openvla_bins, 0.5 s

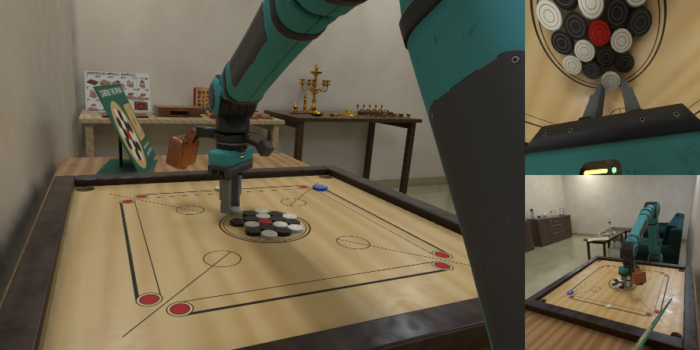R -68 63 841, -4 97 23, -40 19 -90, 30. Base. Camera 289, 5 -97 -23

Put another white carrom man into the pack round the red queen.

128 128 128 127 129 127 65 128 128 128
